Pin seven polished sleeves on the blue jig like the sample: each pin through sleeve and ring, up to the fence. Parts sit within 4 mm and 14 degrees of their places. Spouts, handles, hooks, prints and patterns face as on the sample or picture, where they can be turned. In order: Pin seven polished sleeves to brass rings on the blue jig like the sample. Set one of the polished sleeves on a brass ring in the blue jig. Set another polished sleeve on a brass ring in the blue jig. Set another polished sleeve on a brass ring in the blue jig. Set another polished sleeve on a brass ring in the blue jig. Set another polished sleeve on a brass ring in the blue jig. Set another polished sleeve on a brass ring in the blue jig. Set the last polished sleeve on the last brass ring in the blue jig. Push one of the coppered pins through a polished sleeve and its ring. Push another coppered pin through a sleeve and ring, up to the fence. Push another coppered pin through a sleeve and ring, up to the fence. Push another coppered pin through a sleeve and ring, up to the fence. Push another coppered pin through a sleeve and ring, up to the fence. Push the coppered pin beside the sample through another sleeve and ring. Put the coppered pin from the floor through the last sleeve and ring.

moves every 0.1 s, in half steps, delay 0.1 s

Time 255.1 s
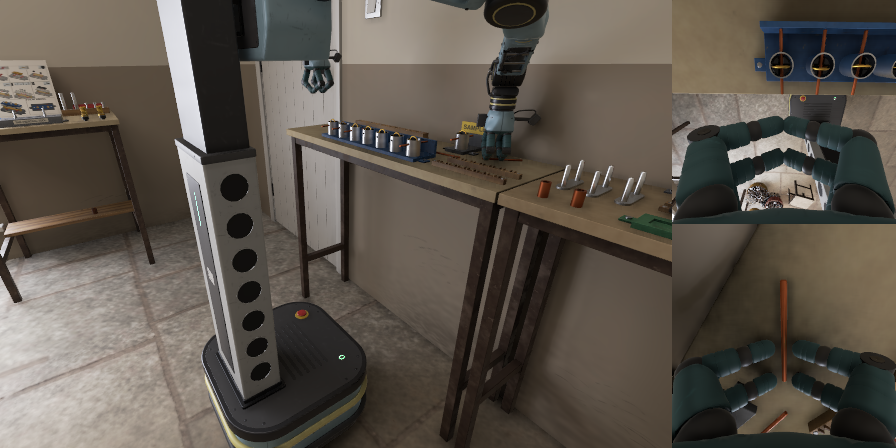C525 R601562476500600500475500403014t519485609i519515609m481515609r481485609e570475413 L482526550500600500557500418000t519506609i519493609m481493608r481506608e410462572

Rt500505500i500495500m500495500r500505500
R497500497501500501500
Rt500505500i500495500m500495500r500505500
Rt500505500i500495500m500495500r500505500
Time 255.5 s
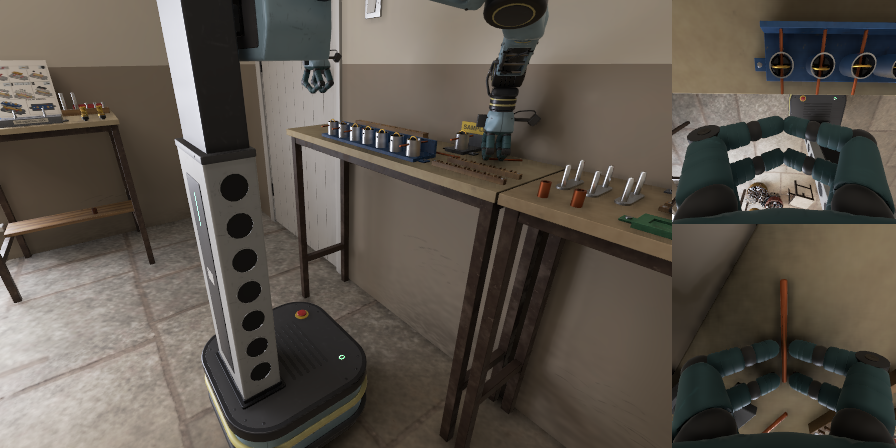C525 R601563476500600500475500403006t519489609i519511609m481512609r481489609e570475413 L482526550500600500557500418000t519506609i519493609m481493608r481506608e410462572

Rt500505500i500495500m500495500r500505500
Rt500505500i500495500m500495500r500505500
Rt500501499i500498499m500498499r500502499
Rt500501498i500497497m500497497r500503497
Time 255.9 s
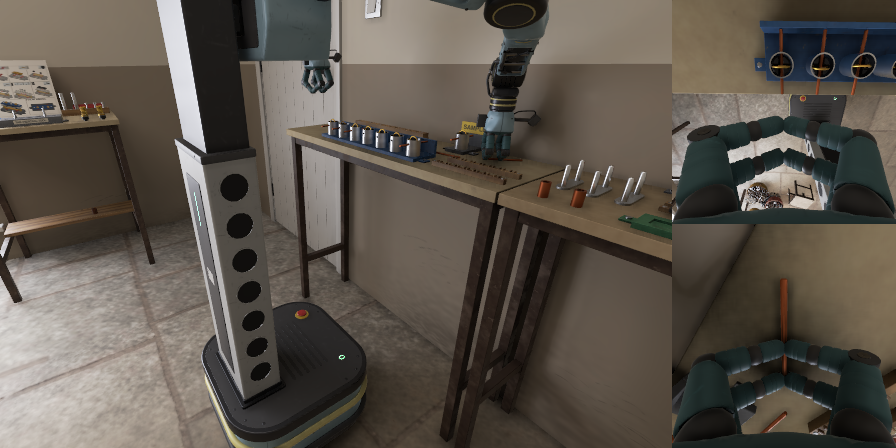C525 R600563476500600500475500403000t519494609i519507610m481507609r481493609e570475413 L482526550500600500557500418000t519506609i519493609m481493608r481506608e410462572

Rr500502497
Rt500503499i500496498m500497498r500503498
hold
Rt500503499i500496498m500496498r500504498
Rt500503498i500495497m500495497r500505497
